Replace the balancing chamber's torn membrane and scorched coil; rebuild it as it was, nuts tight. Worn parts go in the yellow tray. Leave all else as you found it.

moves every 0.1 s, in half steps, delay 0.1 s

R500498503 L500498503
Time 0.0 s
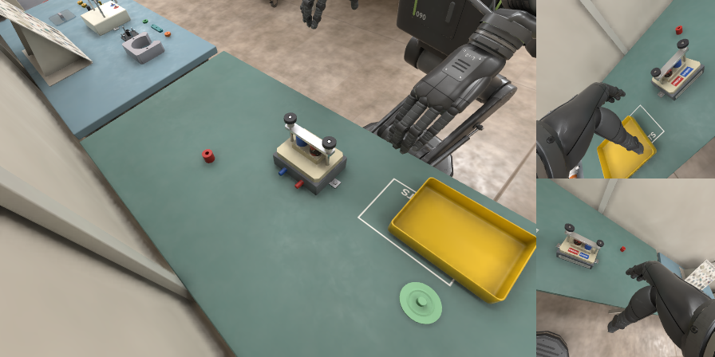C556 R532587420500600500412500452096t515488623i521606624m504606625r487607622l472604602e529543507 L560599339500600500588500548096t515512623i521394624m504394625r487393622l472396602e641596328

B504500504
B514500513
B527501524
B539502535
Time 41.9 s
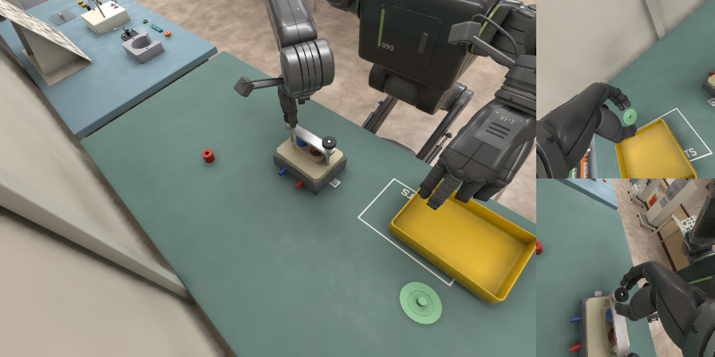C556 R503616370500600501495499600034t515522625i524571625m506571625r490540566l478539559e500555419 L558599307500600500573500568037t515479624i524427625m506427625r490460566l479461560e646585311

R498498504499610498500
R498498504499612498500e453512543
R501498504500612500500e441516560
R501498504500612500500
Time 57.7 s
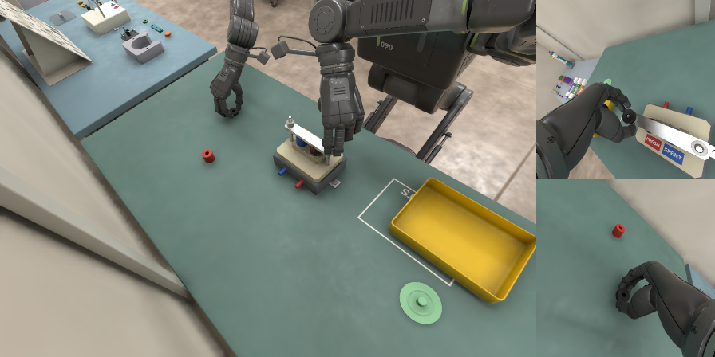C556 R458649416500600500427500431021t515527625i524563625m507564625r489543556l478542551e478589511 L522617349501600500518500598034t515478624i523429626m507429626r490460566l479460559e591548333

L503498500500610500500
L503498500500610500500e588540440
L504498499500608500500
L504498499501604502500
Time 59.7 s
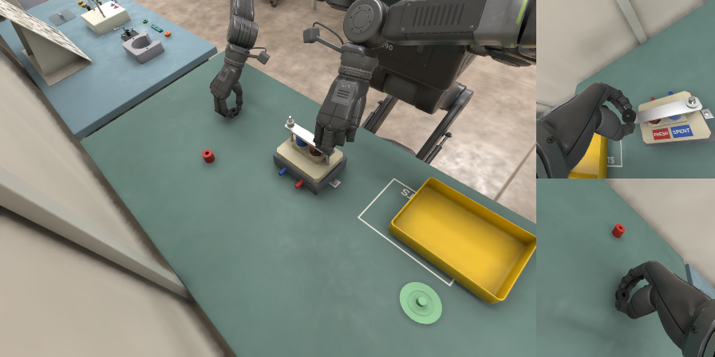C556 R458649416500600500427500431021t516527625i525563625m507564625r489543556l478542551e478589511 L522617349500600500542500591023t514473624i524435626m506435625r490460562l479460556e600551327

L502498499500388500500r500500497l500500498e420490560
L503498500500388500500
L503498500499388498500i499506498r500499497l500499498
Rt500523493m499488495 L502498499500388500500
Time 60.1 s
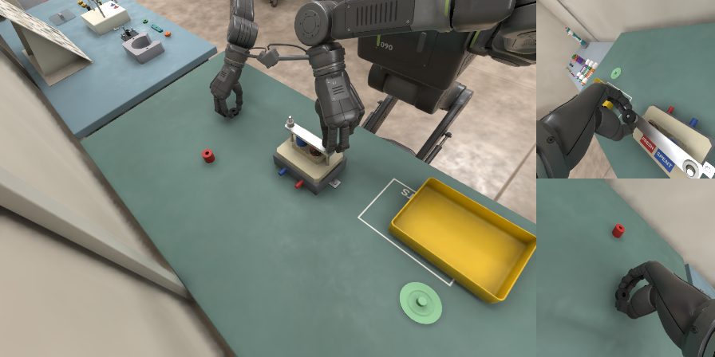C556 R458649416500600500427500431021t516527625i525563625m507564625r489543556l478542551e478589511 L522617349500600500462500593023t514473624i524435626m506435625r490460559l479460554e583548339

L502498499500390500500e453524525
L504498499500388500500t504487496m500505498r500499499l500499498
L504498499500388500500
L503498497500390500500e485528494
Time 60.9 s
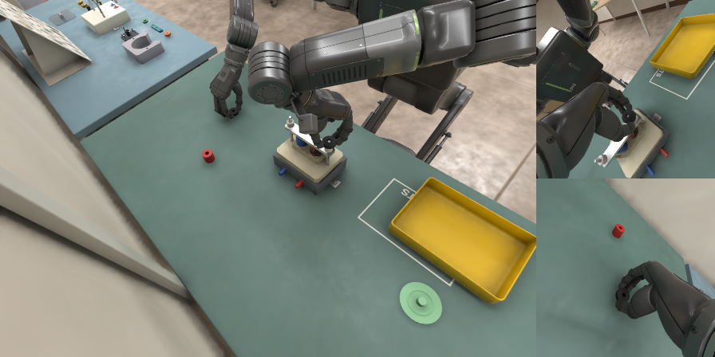C556 R458649416500600500427500431021t516527625i524563625m506564625r489543556l478542551e478589511 L522617349500600500410500456023t514473624i524435625m506435625r490458556l478458551e572558341

L505498496501388502500e566516432
L505498496501388502500
L506498498501386502500
L504498499500388503500
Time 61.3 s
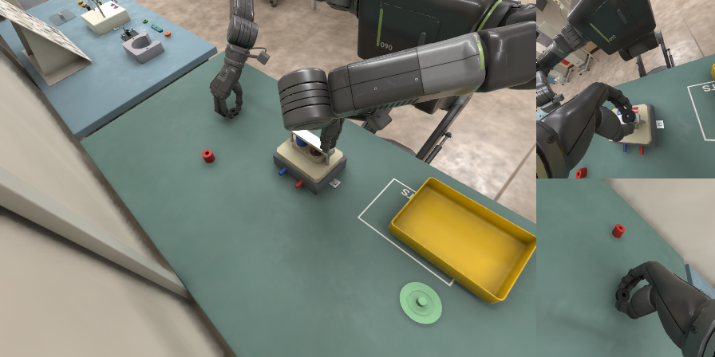C556 R458649416500600500427500431021t515527625i524563625m506564625r489543556l478542551e478589511 L522617349501600500470500404023t514473624i524435625m506435625r490458556l478458551e584559330

L504498499500388503500e600470471
L506498498498390501500e597472481
L504498499498388501500e592468493
L506498501500392503500
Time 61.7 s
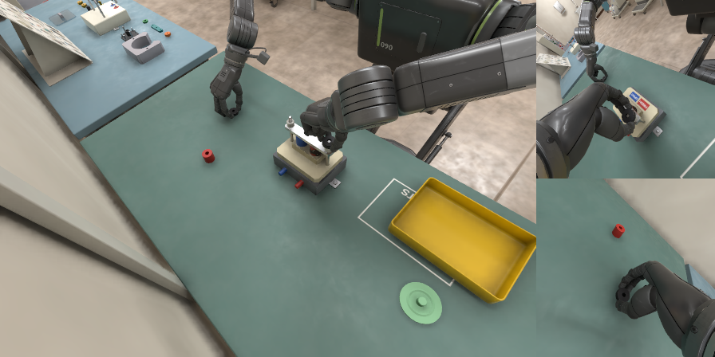C556 R458649416500600500427500431021t515527625i524563625m506564625r489543556l478542551e478589512 L522617349501600500549499413023t514472624i524434625m506435625r490458556l478458551e604553324

L506496501501428504500
hold
hold
L506498501498500501500
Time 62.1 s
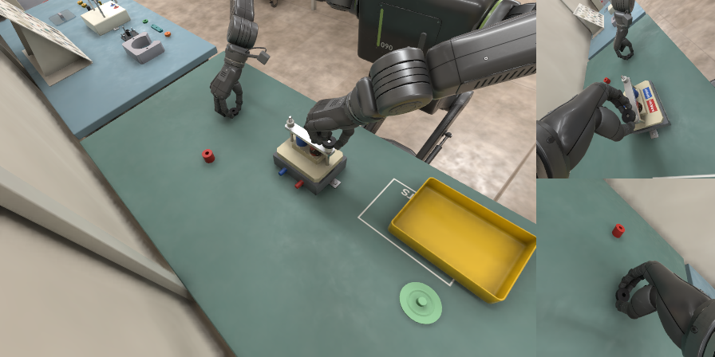C556 R458649416500600500427500431021t515527625i524563625m506564625r489543556l478542551e478589512 L522617349500600501581500441023t514472624i524434625m506434625r490458556l478458551e613545327

Lt504489497i498508498r499499499
hold
Lt503491498i499507498m500505498
L504498502t501497499i500503499m500502499r501500500
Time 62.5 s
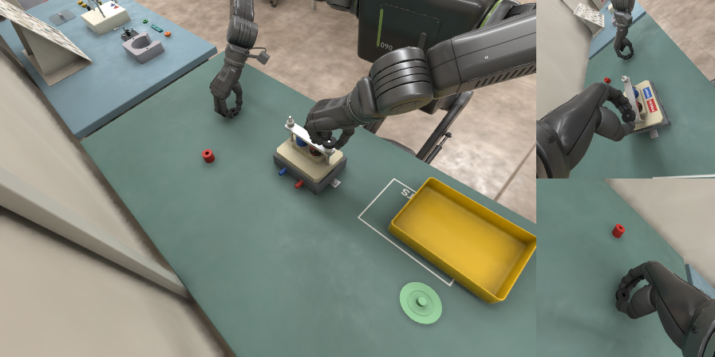C556 R458649416500600500427500431021t515527625i524563625m506564625r489543556l478542551e478589512 L522617349500600501581500441023t515472624i524434626m506434625r489457556l478458551e614545327

L504498502498502501500t499500500i501500500m500499500e502508493
L504498502498512501500t500501500i500499500e499524480
L504498499498530501500t500501500i500498500m500498500
L502498499500562500500t501502500i500497500m500497500
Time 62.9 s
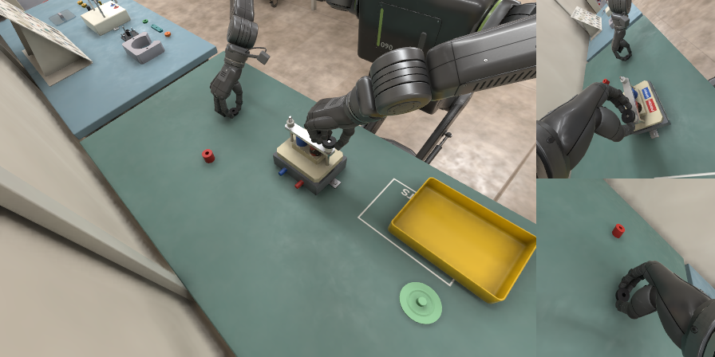C556 R458649416500600500427500431021t515527625i524563625m506564625r489543556l478542551e478589512 L522617349500600500577500437026t514474624i524433626m506433625r491457556l478458551e614547325

L503500500500592500500t500503500i500497500m500496500
L502500499500608500500
L503498500500612500500t500502500i500498500r500503503l500501501
L503498503500612500500r499502506l501502505
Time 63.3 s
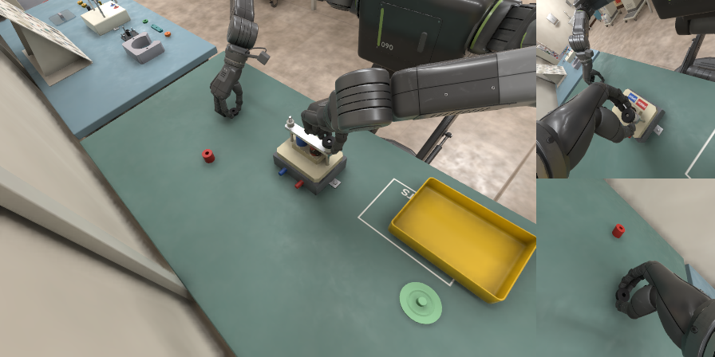C556 R458649416500600500427500431021t515527625i524563625m506564625r489543556l478542551e478589512 L522617349500600500522500402032t514477624i524430626m506429625r491457556l478458551e603559321

L503498500500614500500t501501500r499501505l500502504e400518542
L503498500499612498500r500500503l501502504
L503496503499610498500r500500502l501501504
L503500500499610498500r500500502l501500504e433502554
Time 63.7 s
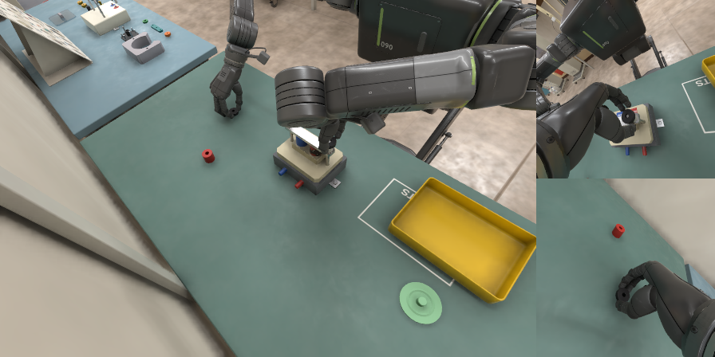C556 R458649416500600500427500431021t515527625i524563625m506564625r489543556l478542551e478589512 L522617349499600501443500418034t515477624i524429626m506429625r490459562l478461556e583564327

L503498500497610500500i499500500r500500502e445464569
L503498500497610500500r500500502e463442576
L503494500498610501500r500500502l500500501e481448559
Ri498490496 L504498499500612500500r500500502
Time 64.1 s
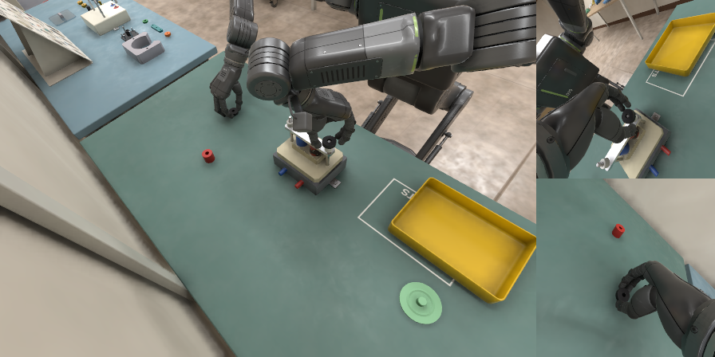C556 R458649416500600500427500431021t515527625i524563625m506564625r489543556l478542551e478589512 L522617349500600501400500494034t515477624i523429626m506429625r490459565l479461559e571557343

L503498497500614500500e511472514
L503498497498614501500
L503498500498612501500
L503496500500610500500e542472485
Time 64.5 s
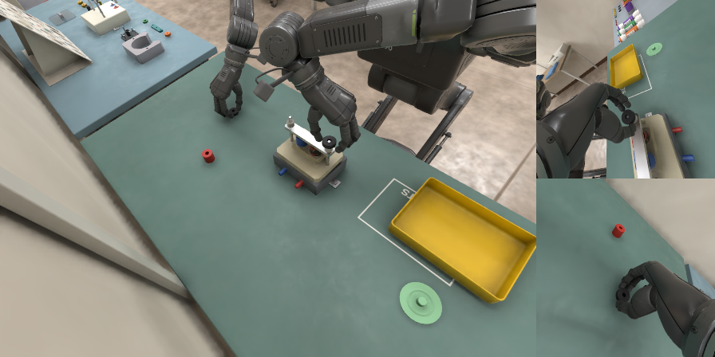C556 R458649416500600500427500431021t515527625i524563625m506564625r489543556l478542551e478589511 L522617349500600500422500563034t515477624i523429626m506429625r490459566l479461560e574552344

L503496500500612500500
L503498500500612500500
L503498500500612500500
L503498500500612500500e575504447
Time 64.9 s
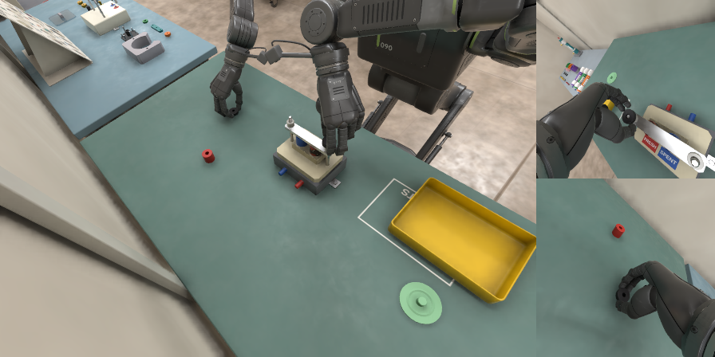C556 R458649416500600500427500431021t515527625i524563625m506564625r489543556l478542551e478589511 L522617349500600500492500600034t515477624i523429626m506429625r490459566l479461560e585548338

L503498500500612500500
L503498500500610500500
L503498500501610502500e588544440
L504498499501606502500
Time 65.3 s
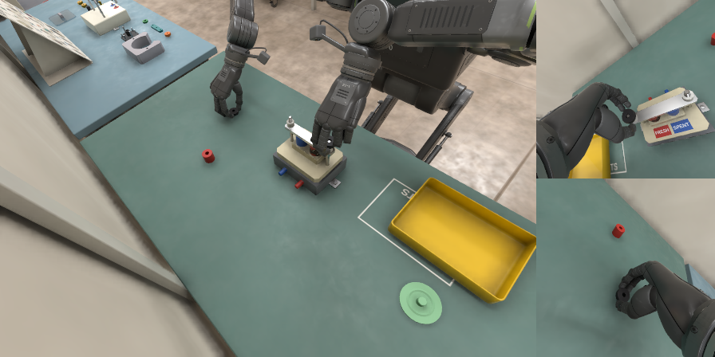C556 R458649416500600500427500431021t515527625i524563625m506564625r489543556l478542551e478589511 L522617349501600500569500573034t515477624i523429626m506429625r490459566l479461560e602552325

L504498499500600500500
L503500497501576502500
L500500497501536502500
hold
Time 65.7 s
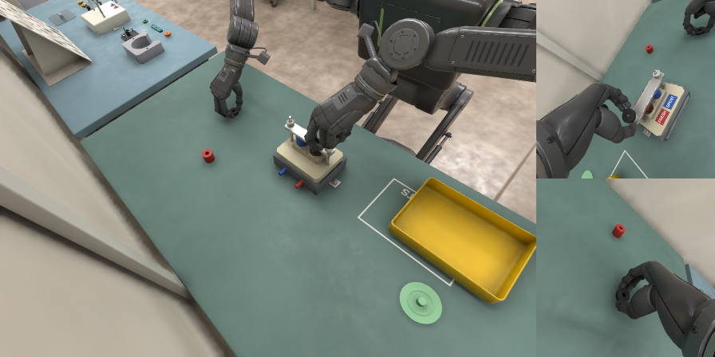C556 R458649416500600500427500431021t515527625i524563625m506564625r489543556l478542551e478589512 L522617349500600500598500518034t515477624i523429626m506429625r490459566l479461560e616562316

hold
hold
Lt500496501i500506500m500505500
hold
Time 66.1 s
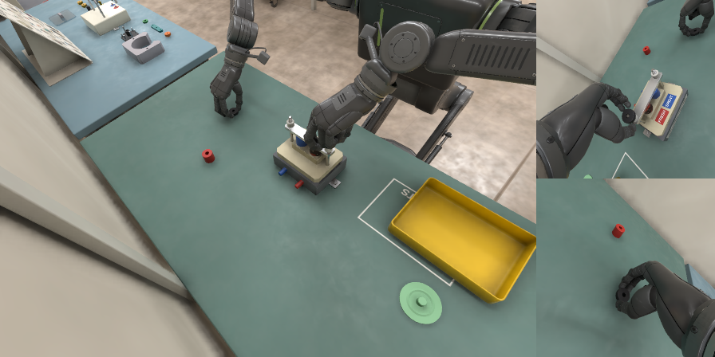C556 R458649416500600500427500431021t515527625i524563625m506564625r489543556l478542551e478589512 L522617349500600500598500517034t515477624i523429626m506429625r490459566l479461560e616563316

Lt500496500i500506500m500505500
L503498500500498500500t500494500i500501500m500505500
L503498500500484500500m500505500
L503498500500464500500t500497499i500503499m500501499e484472515
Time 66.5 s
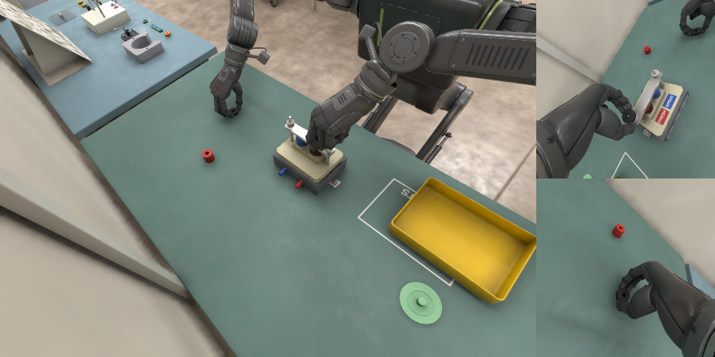C556 R458649416500600500427500431021t515527625i524563625m506564625r489543556l478542551e478589512 L522617349500600500598500522024t515473625i524433626m506434626r490459566l479461560e616562316

L503498500500434500500t501493498i500507498m500503498r500500499l500500499
L503498500500408500500t501491497m500504497r500500497l501500497
L503498500500394500500i499507498m500505498
L503498500500390500500t502490497r500500497e412452563
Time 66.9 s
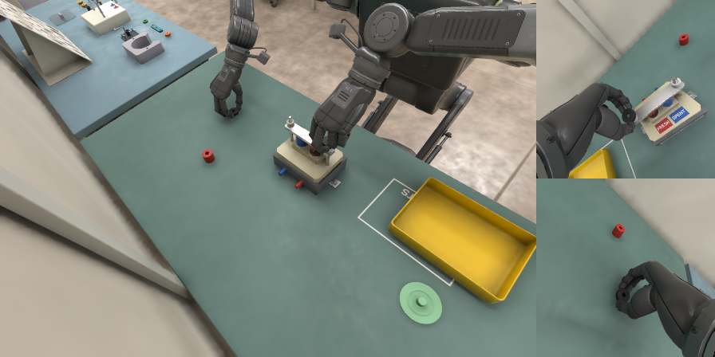C556 R458649416500600500427500431021t515527625i524563625m506564625r489543556l478542551e478589512 L522617349500600500575500566023t514472624i525434625m506435625r490459564l479461558e609555321

L502496499500388500500t502489497r500500497l501500497
L502496499500388500500t503488497i498507498m500505498
L502498499500388500500t503487497r500500497e418490561
L502498499499388498500r500500497l500500498
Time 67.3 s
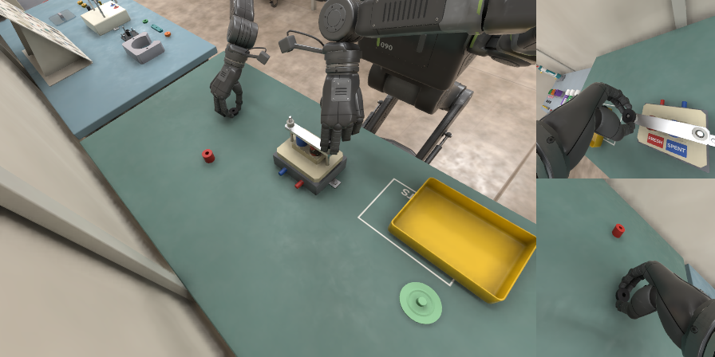C556 R458649416500600500427500431021t515527625i524563625m506564625r489543556l478542551e478589511 L522617349500600501491499600022t515473624i524435625m507435624r490460560l480461555e586547337

L502496499499390498500l500500498
L503496497500388500500
L503498497500388500500r499499498l500499499
L503498497500388500500e461528516
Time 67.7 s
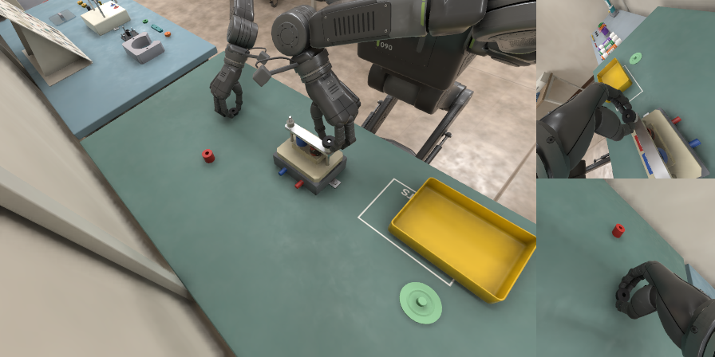C556 R458649416500600500427500431021t515527625i524563625m506564625r489543556l478542551e478589511 L522617349501600500429500570023t515473624i524435625m507435625r491460558l479461553e577550343

L503498497500388500500
L503498497498388501500r500499499l500499499
L503498497501388502500e499522483
L505498496501388502500
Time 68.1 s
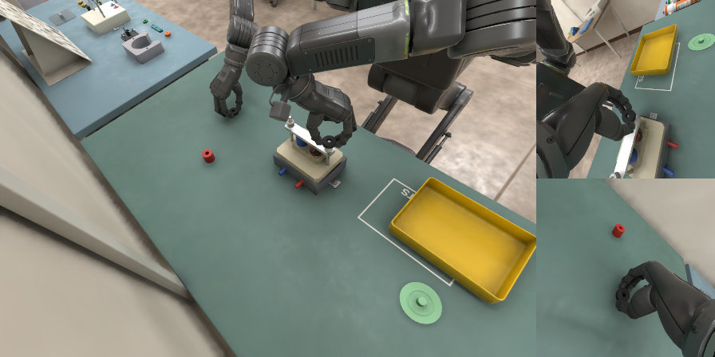C556 R458649416500600500427500431021t515527625i524563625m506564625r489543556l478542551e478589511 L522617349501600500400501496023t515473624i524435625m507435625r490459557l478459552e571556344

L506498498501388502500r500498499l500499499
L506498498501386502500e545508448
L505498496501388502500e562512437
L504498499501388502500
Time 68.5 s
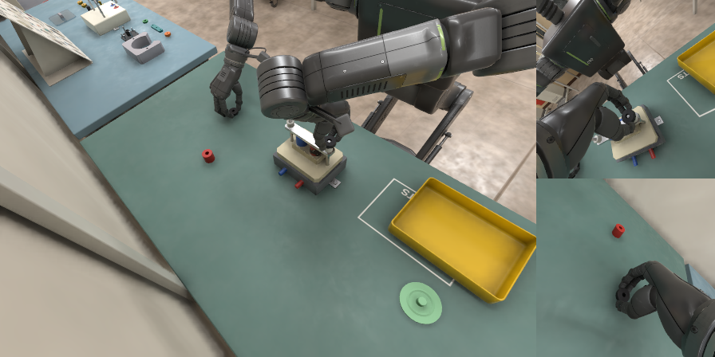C556 R458649416500600500427500431021t515527625i524563625m506564625r489543556l478542551e478589511 L522617349501600500442500418022t514473624i524435625m507435625r490457556l478458551e580558333

L504496499501386502500
L504496499500386503500t505486497m499505499
L504498499500388503500e602476467
L504498499500388503500
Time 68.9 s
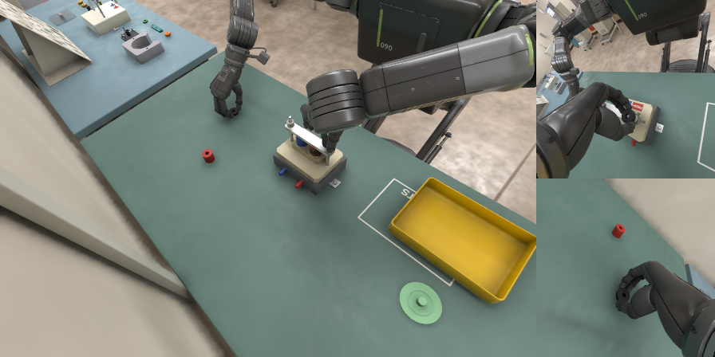C556 R458649416500600500427500431021t515527625i524563625m506564625r489543556l478542551e478589512 L522617349501600499521499402022t515472624i524435625m506435625r490457556l478458550e599554325

L506498498500388503500e594476486
L504496499501390504500e582466503
L506496501502428506500
L504496502501470504500
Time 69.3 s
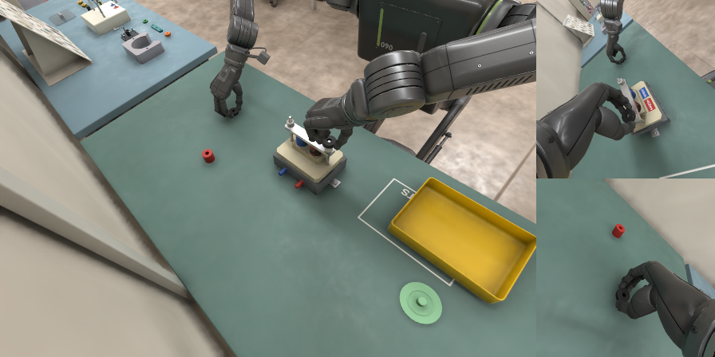C556 R458649416500600500427500431021t515527625i524563625m506564625r489543556l478542551e478589512 L522616349500600500579500439022t515472624i524434625m506435625r490457556l478458550e614547326

L503498500
hold
Lt502490497m500504498
Lt501496499i500503499m500502499e502508493
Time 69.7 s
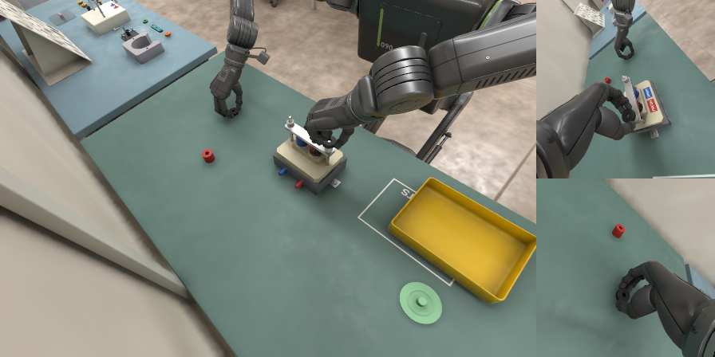C556 R458649416500600500427500431021t515527625i524563625m506564625r489543556l478542551e478589512 L522617349500600500581500442022t516472624i524434625m506435625r490457556l478458550e614546326

L504498502500502500500t500501500i500499500m500499500
L504498502500512500500t500501500e498526481
L503498500500528500500t500502500i500498500m500498500
L503498497500560500500t500502500i500497500m500498500
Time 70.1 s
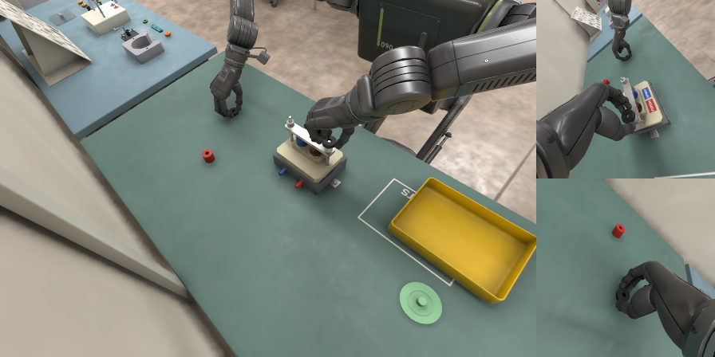C556 R458649416500600500427500431021t515527625i524563625m506564625r489543556l478542551e478589512 L522616349500600500577500437026t515474625i524433625m505433625r490457556l478458550e614548324

L502498499500592500500t500504500i500495500m500495500r500501501l500500501
L502500499500610500500i500497500r500502504l500502504
L503498500500612500500m501497500l501503504
L503498503500614500500m501500500r500502506l500501504e402530528
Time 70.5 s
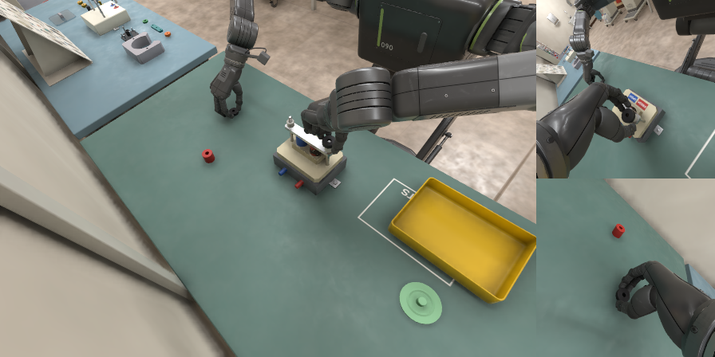C556 R458649416500600500427500431021t515527625i524563625m506564625r489543556l478542551e478589512 L522617349500600500521500402034t515477625i524429625m505429625r490458558l478459553e603561320

L501498502500614500500r500500504l501500502e400514545
L503498500500614500500r500500504l500500502
L503496500499612498500r500500502
L503500500499608498500r500500502l500500502e431498555
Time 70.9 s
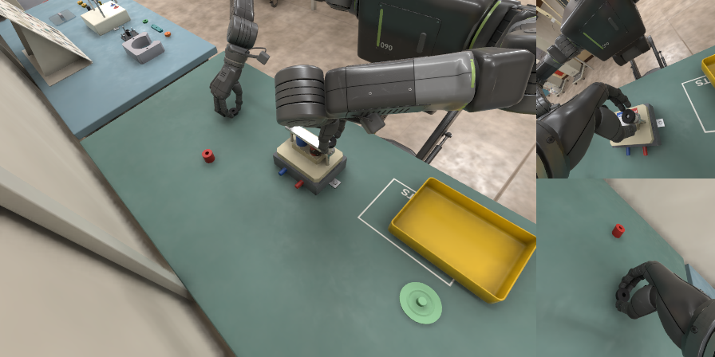C556 R458649416500600500427500431021t515527625i524563625m506564625r489543556l478542551e478589512 L522616349499600501442500418034t515478625i524429625m506429625r490459563l478460556e583565327

L503500500497608500500r500500502e444456574
L503496500497608500500l501500502e463434581
L504494502497610500500e480446562
L504498499500612500500
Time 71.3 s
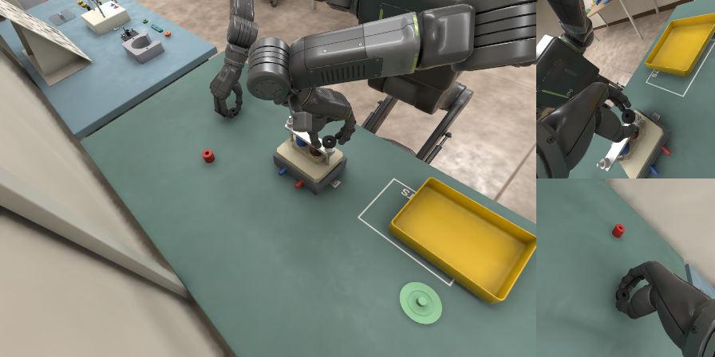C556 R458649416500600500427500431021t515527625i524563625m506564625r489543556l478542551e478589512 L522616349500600500401500484034t515478625i524429625m506429625r490459566l479460558e572559340

L503498497500612500500l500500501e510470515
L503498497500610500500
L503496500498612501500
L503498500500612500500e543472483
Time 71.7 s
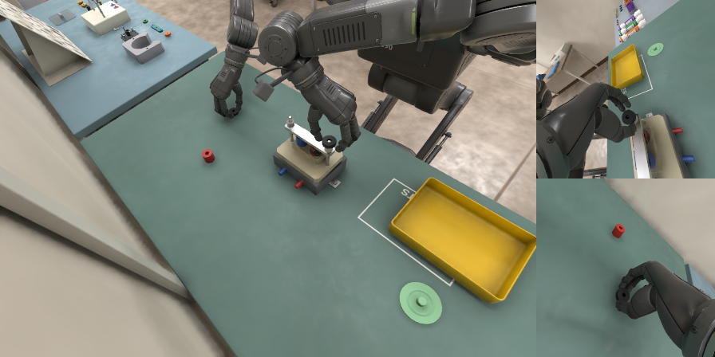C556 R458649416500600500427500431021t515527625i524563625m506564625r489543556l478542551e478588511 L522616349501600500421500562034t515478625i524429625m506429625r490459566l479461559e574552344

L503498500500614500500
L503498500500612500500
L503498500500612500500
L503498500500610500500e575504447
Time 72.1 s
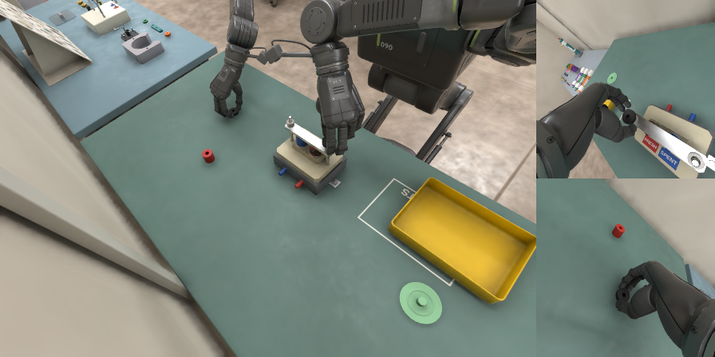C556 R458649416500600500427500431021t515527625i524563625m506564625r489543556l478542551e478589511 L522617349501600500494500600034t515478625i524429625m506429625r490459566l479461559e585547338

L503498500500610500500
L503496500501612502500
L503498500501610502500e588548437
L504498499500606500500
